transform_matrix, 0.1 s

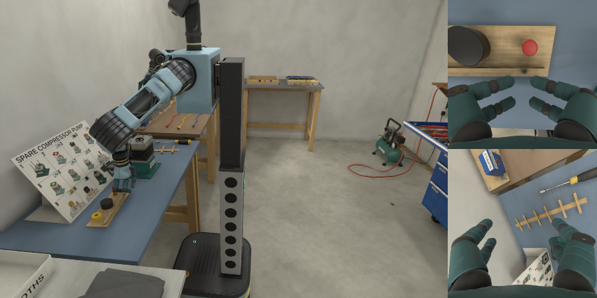R 402 -324 324, 36 -10 -93, -87 32 -37, 93, tips 18 -55 131, 19 55 131, -19 55 131, -19 -55 131. L 322 219 32, 0 0 -100, 7 -100 0, 19, tips 19 18 109, 19 -18 109, -19 -18 109, -19 18 109. Base. Camera -204 1111 667, 11 -90 -42, -99 -12 0
right matrix: -0.333 -0.873 0.357 0.402 -0.942 0.319 -0.100 -0.324 -0.027 -0.369 -0.929 0.324; gripper: 0.093; thumb: 0.018 -0.055 0.131; index: 0.019 0.055 0.131; middle: -0.019 0.055 0.131; ring: -0.019 -0.055 0.131
left matrix: 0.998 0.066 -0.005 0.322 0.066 -0.998 -0.003 0.219 -0.005 0.002 -1.000 0.032; gripper: 0.019; thumb: 0.019 0.018 0.109; index: 0.019 -0.018 0.109; middle: -0.019 -0.018 0.109; ring: -0.019 0.018 0.109
base: 0.000 0.000 0.000

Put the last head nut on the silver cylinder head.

right matrix: -0.333 -0.873 0.356 0.403 -0.942 0.319 -0.099 -0.324 -0.027 -0.369 -0.929 0.324; gripper: 0.094
left matrix: 0.998 0.065 -0.002 0.323 0.065 -0.998 -0.002 0.219 -0.002 0.002 -1.000 0.028; index: 0.019 -0.017 0.109
